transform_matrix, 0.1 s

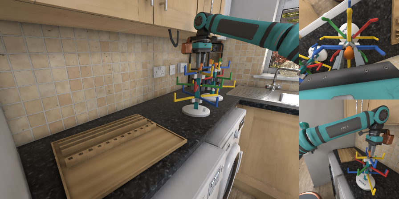R 741 60 290, 0 0 -100, -11 99 0, 28. Base. Camera 132 698 363, 85 -43 -31, -46 -89 -2
matrix: -0.993 -0.114 0.004 0.741 -0.114 0.993 -0.002 0.060 -0.003 -0.003 -1.000 0.290; gripper: 0.028
base: 0.000 0.000 0.000

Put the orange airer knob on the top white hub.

matrix: -0.993 -0.114 0.009 0.740 -0.114 0.993 0.006 0.060 -0.010 0.005 -1.000 0.274; gripper: 0.000
